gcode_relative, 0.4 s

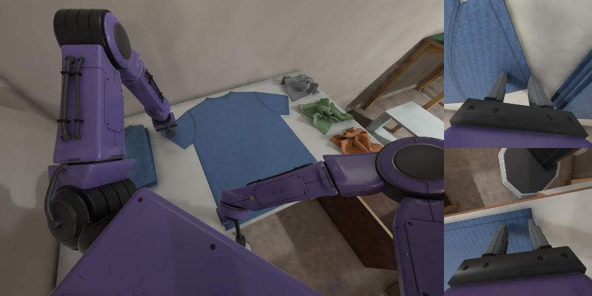R 227 58 822, 0 0 -100, -77 64 0, 44. L 435 508 819, 13 16 -98, -77 63 0, 44. Base. Head 29 57. Camera 111 34 1470, 47 26 -84, 48 -88 0

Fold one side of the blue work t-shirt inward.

T1 G91 G1 X0.2 Y0.1 Z-4.2
T2 G91 G1 X0.1 Y0.1 Z-4.2
